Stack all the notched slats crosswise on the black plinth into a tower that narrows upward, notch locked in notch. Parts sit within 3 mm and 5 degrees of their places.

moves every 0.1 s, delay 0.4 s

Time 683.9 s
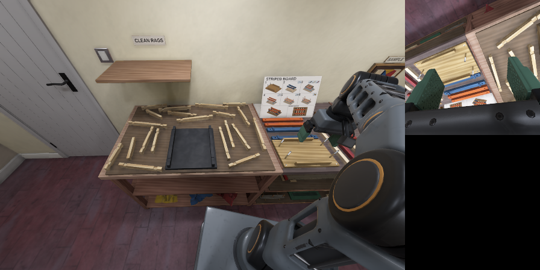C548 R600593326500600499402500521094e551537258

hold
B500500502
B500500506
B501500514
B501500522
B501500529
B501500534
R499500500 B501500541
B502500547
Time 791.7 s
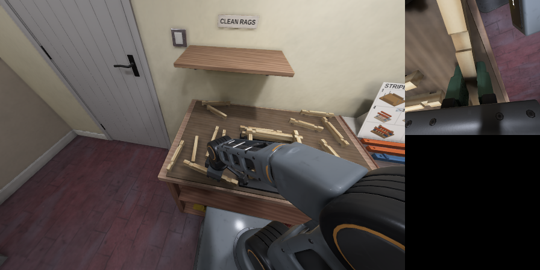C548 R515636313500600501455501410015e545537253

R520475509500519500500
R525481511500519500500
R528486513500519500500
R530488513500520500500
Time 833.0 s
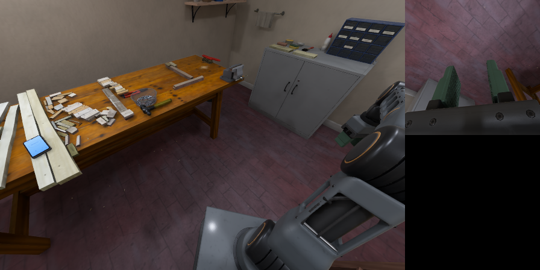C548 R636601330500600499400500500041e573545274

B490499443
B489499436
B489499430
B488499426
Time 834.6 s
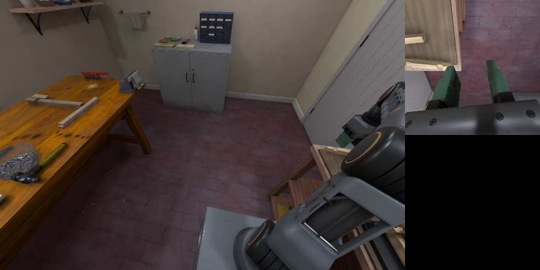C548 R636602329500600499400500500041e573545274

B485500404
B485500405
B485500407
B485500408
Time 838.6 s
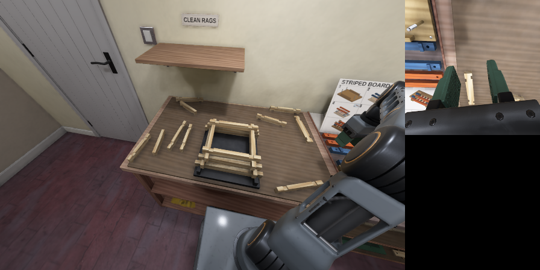C548 R636601330500600499400500500041e573545274

hold
R507504512500500500505
R514508525501501500500
R519514538503502500500
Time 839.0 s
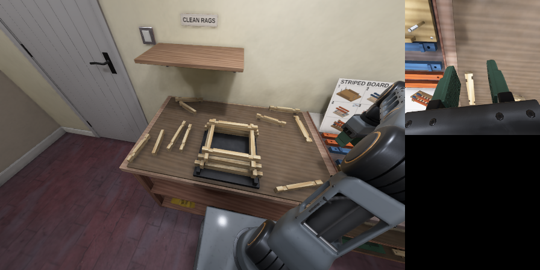C548 R636601330500600499400500500041e573545274

R520515544506502500500
R517518549507502499500
R513521552507503499500
R508522553507503499500
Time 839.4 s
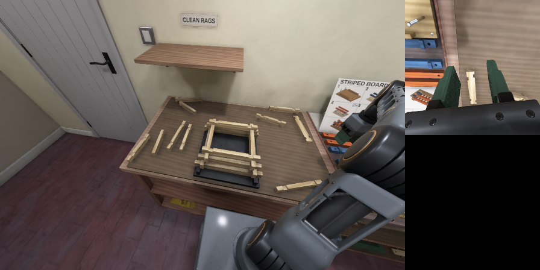C548 R639603334500600500400500500041e577548278

R505523553508503499500
R503525554508503499500
R502526552507503500500
R502530543507503500500
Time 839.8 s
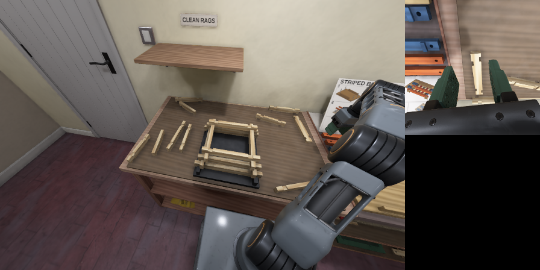C548 R646610354500600508400500504046e586560290

R502534532506503499500
R501532520505502499500
R500528512504501500500
R501516505
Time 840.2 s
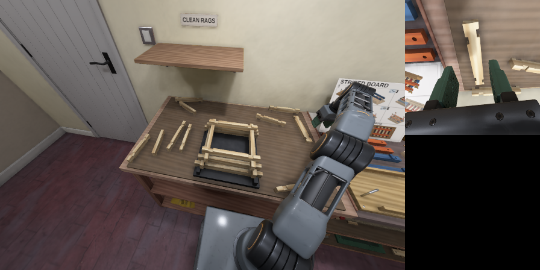C548 R648620376502598518400500508046e592579303

hold
hold
hold
R500509500
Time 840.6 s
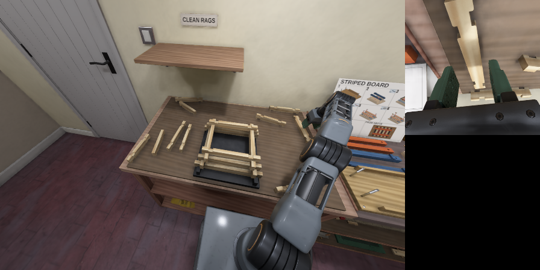C548 R648633385503597524401500511046e593588308

R500517500500501500500
R500520501
R500516502
R500514503
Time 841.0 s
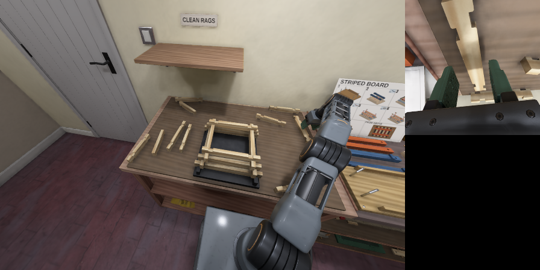C548 R648635386503597525401500511046e593589308

R500511503
R500506502
hold
hold
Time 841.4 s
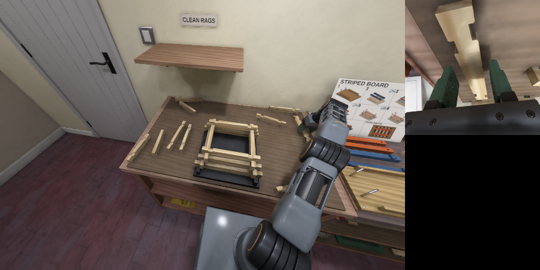C548 R648642386503597525401500512046e594590308

hold
R500500500500500499460
R500500500500500499460
R500500500500500500460
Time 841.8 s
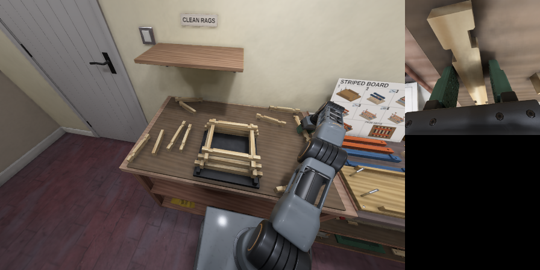C548 R648645387503597525401500512046e594592309

R500500500500500500460
R500500500500500500466
hold
R500492500
R500479499
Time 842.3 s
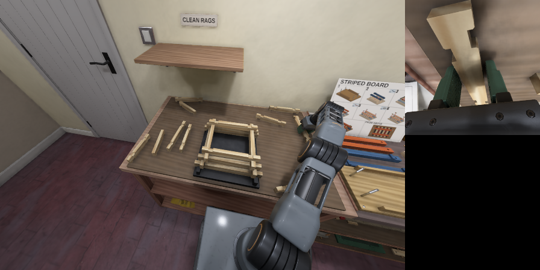C548 R648645387504597525401500512034e594591309

R497464498499500498500
R493454496499500495500
R486450493498501492500
R478452487498501489500
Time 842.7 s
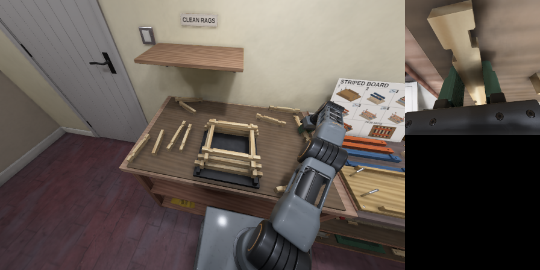C548 R648644387503597525401500512029e593591309

R469460483497501488500
R460471479497500488500
R455483477497501488500
R452488475497501488500
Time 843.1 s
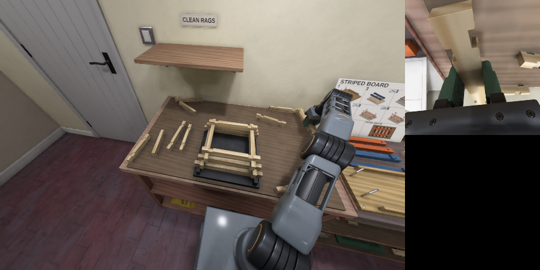C548 R645627386510597523401507513029e589580307

R451490475497501488500
R451491475497501488500
R451491476497501488500
R451490477497501488500
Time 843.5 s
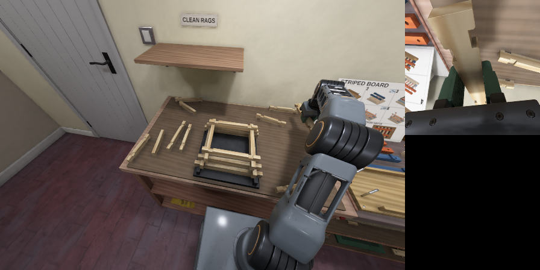C548 R630614377527594520404525513029e573556295

R450491478497501488500
R449492480497501488500
R448493482497501488500
R447494484497501488500
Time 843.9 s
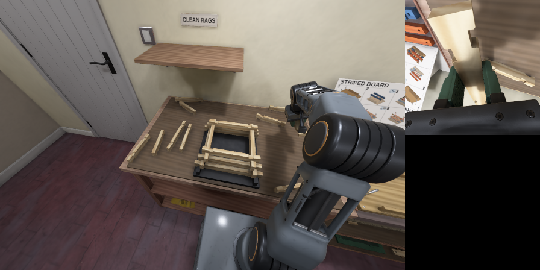C548 R610610367544588517410543513029e558544282

R447495486497501488500
R447496487497502487500
R447496488498502487500
R445496489498501487500
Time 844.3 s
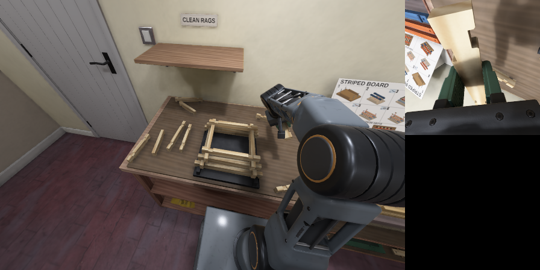C548 R588606358560579514420558512029e549540272

R446496490497501488500
R445497490497501488500
R445497490498502488500
R445497490498502487500
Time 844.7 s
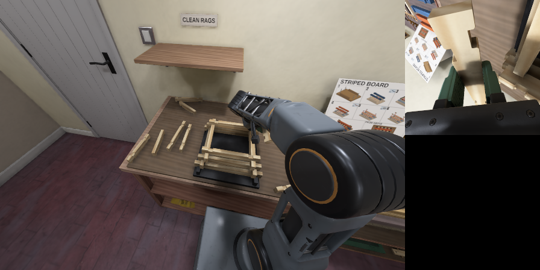C548 R566603353574567511432573511029e543539270

R446496491498501487500
R450497492498501488500
R460502493498501491500
R473511496498501493500
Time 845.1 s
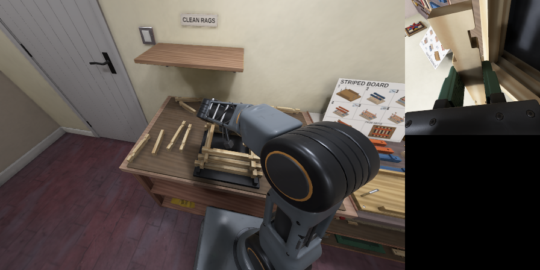C548 R544602349584553510446584510029e535541274

R485513498499501496500
R494508499
hold
R500501500
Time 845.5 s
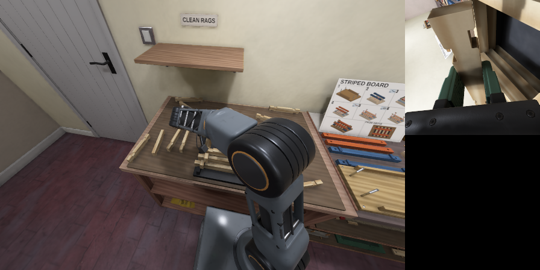C548 R524600345592539508461591509029e525546280

hold
R500502500
R500506500
R500509500499500499500
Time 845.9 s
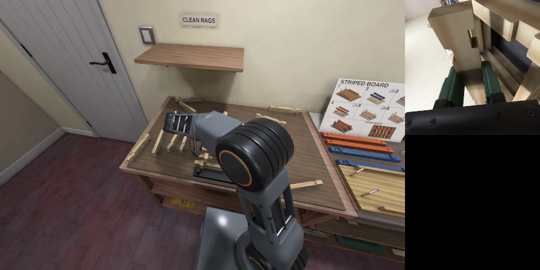C548 R520604344593536507464593509029e521548283

R500510500
R501509500
R501508500
R500505500
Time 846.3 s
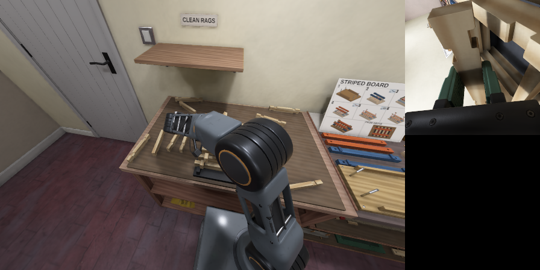C548 R520605345593536507464593509029e521548283

hold
hold
R500501500500500501519
hold
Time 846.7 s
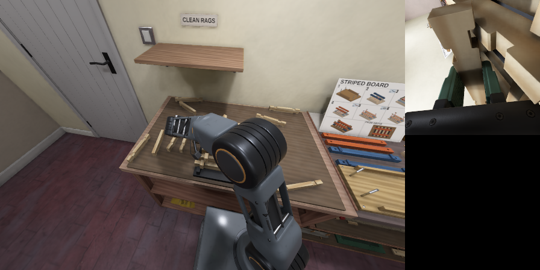C548 R520609345593535507465593508029e519549284

hold
hold
hold
hold
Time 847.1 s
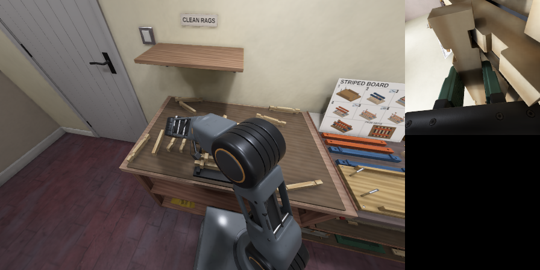C548 R520609345593535507464593509029e519550285

R498499500
R488496499
R477491498
R473481499500500501500
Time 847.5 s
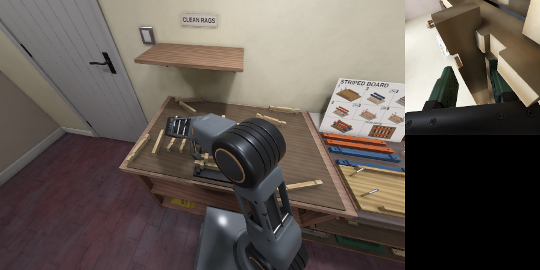C548 R520609345593535507464593508048e519550285

R477474500500501503500
R490475501500501509500
R503481502500502515500
R510484502501502518500
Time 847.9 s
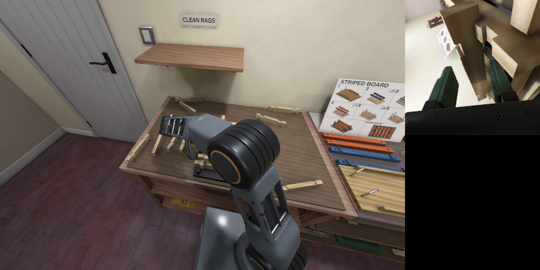C548 R514607344593535507464593508048e518550285

R510487502501502518500
R509489502501502518500
R510489502501503519500
R510489502500503519500
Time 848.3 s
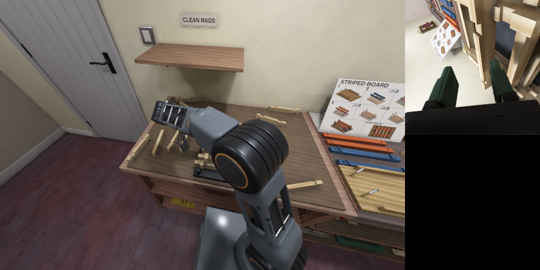C548 R511597345587549505450586509048e519548282

R509490502500502518500
R509492503501502518500
R509493502501502518500
R509497502500502519500
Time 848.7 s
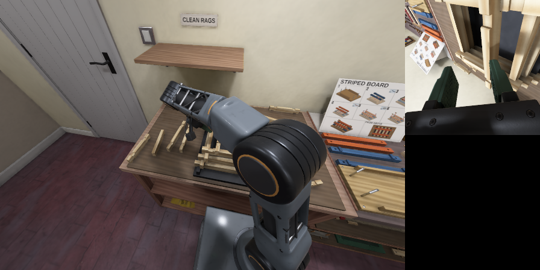C548 R515593345571571503430570513048e527544277

R508502502500502518500
R505508502500503518500
R502512501500503518500
R500514500500502518500
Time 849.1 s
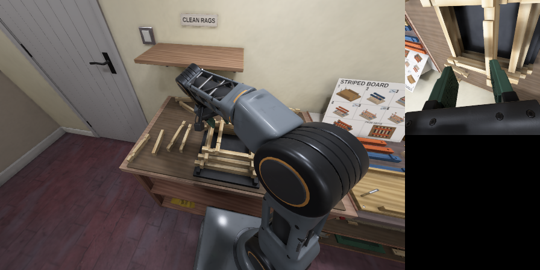C548 R518590346550587502414549515048e534541273

R499515500500502518500
R498518500500502517500
R498519500500502516500
R498513500500502510500
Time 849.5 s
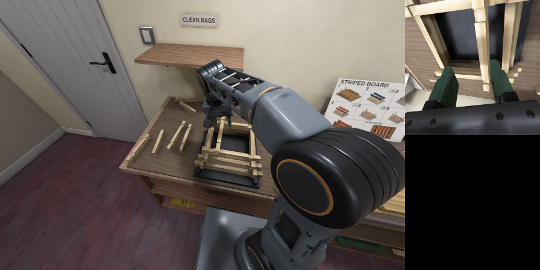C548 R520593347525597500405525519048e539539269

hold
R500500500500500500500
hold
R500501500
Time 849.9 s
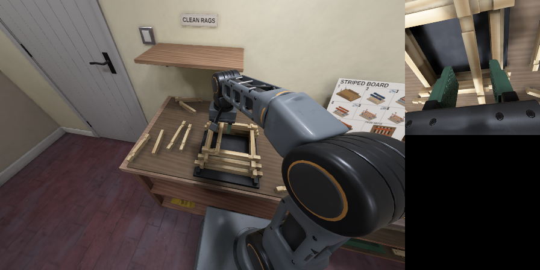C548 R519601347502600499402502522048e541538267

R500508500
R500516500
R500519499
R500517500
R500515500
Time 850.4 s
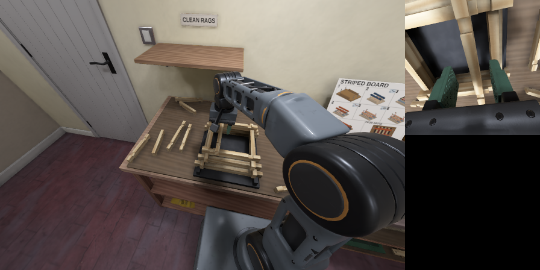C548 R519602347501600500402501522048e542538267

R500512500
R500507499
hold
hold
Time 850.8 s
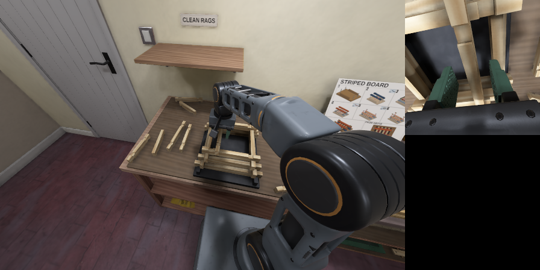C548 R519609347501600499402501522048e541539268

hold
R500500500500500500460
R500500500500500500460
R500500500500500500460
hold
R500500500500500500460
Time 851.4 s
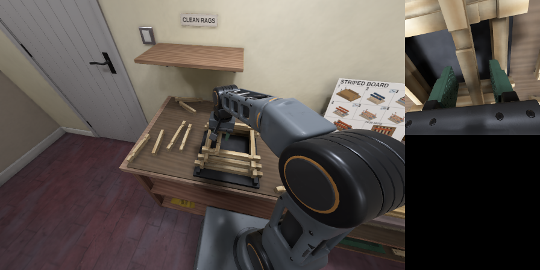C548 R519612346501600499402501522048e541539269

R500500500500500500465
hold
hold
hold
hold
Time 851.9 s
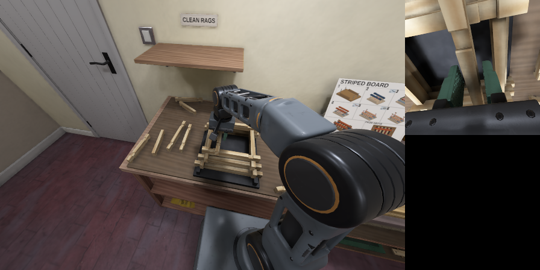C548 R519612346501600499402501522026e541539269

R501496500
R500489500
R500480501
R500473501
R496476501
